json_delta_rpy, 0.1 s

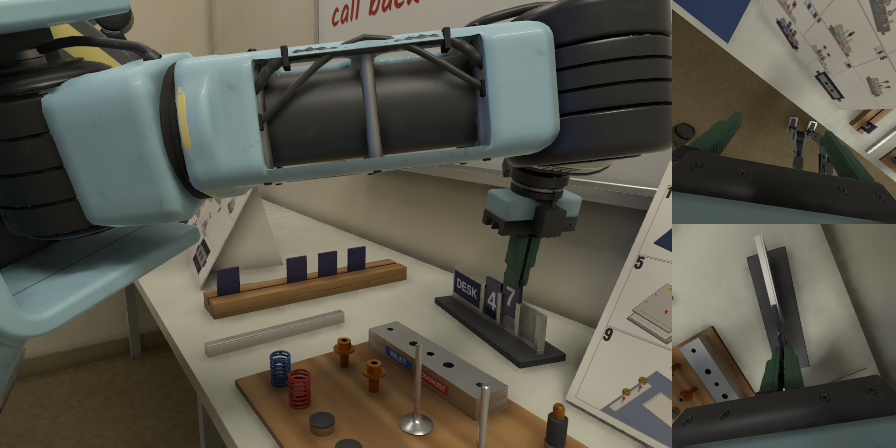R 578 -428 100, 10 14 -99, 77 -63 -1, 4. L 491 323 294, 0 0 -100, 0 -100 0, 110. Base. Camera -89 -581 322, 80 55 -23, 56 -83 0

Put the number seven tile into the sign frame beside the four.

{"right": {"position": {"x": 0.0, "y": 0.0, "z": -2.0}, "grip": 0.00}}
